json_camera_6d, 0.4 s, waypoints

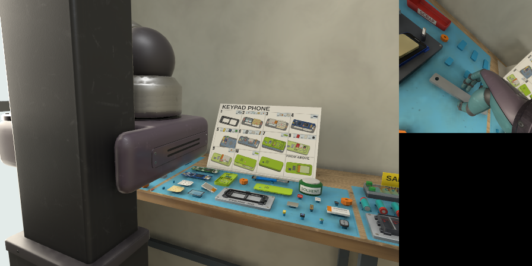R -212 141 992, -1 99 17, 43 -15 89, 31, tips 15 24 125, 24 70 126, 6 70 126, -10 40 66, -21 39 60. Base. Camera 1130, 2 -99 -17
{"arm": {"position": [-0.212, 0.141, 0.992], "rotation": [-0.904, -0.084, 0.419, 0.427, -0.145, 0.893], "gripper": 0.031, "thumb": [0.015, 0.024, 0.125], "index": [0.024, 0.070, 0.126], "middle": [0.006, 0.070, 0.126], "ring": [-0.010, 0.040, 0.066], "little": [-0.021, 0.039, 0.060]}, "base": [0.000, 0.000, 0.000]}

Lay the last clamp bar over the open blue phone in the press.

{"arm": {"position": [-0.212, 0.146, 0.992], "rotation": [-0.904, -0.085, 0.419, 0.427, -0.145, 0.892], "gripper": 0.028, "thumb": [0.015, 0.027, 0.125], "index": [0.024, 0.067, 0.126], "middle": [0.006, 0.067, 0.126], "ring": [-0.010, 0.041, 0.066], "little": [-0.021, 0.039, 0.059]}, "base": [0.000, 0.000, 0.000]}
